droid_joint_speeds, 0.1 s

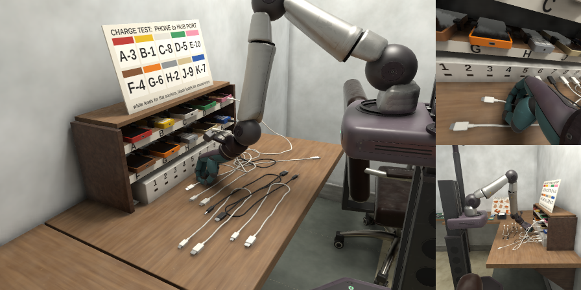R joints -3 61 19 112 37 -43 9, 546 144 -5, 22 34 -91, 84 -55 0, 0, tips 18 38 106, 19 50 107, 6 44 68, -10 40 60, -21 39 54. Torso joints 743. Base. Camera 111 922 479, 40 -84 -37, -91 -41 -5

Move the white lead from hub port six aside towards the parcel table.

[-0.02, -0.01, 0.01, 0.00, 0.03, 0.00, -0.01, 1.00, 0.000, 0.000, 0.000, 0.000, 0.000, 0.000, 0.000, 0.000, 0.000, 0.000, 0.004, -0.013, -0.003, 0.009, -0.013, 0.001, 0.000, 0.000, 0.00]
